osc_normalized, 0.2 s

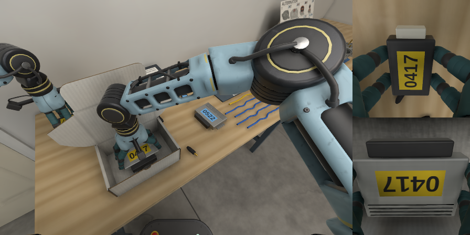R 352 128 54, 0 0 -100, -53 85 0, 112, tips 19 -67 130, 19 65 131, -19 65 131, -19 -67 130. L 449 378 101, 0 0 -100, 86 51 0, 42, tips 19 28 130, 19 -29 131, -19 -29 131, -19 29 131. Base. Head 0 50. Camera 131 3 496, 64 0 -77, 0 -100 0

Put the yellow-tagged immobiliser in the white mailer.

[0.000, 0.002, -0.096, 0.000, 0.000, 0.000, -0.81, 0.000, 0.000, 0.000, 0.000, 0.000, 0.000, 0.000, 0.000, 0.000, 0.000, 0.000, 0.000, 0.000, -0.002, 0.033, 0.000, 0.000, 0.000, 0.52, 0.000, 0.000, 0.000, 0.000, 0.000, 0.000, 0.000, 0.000, 0.000, 0.000, 0.000, 0.000, 0.000, 0.000, 0.000, 0.000, 0.000]
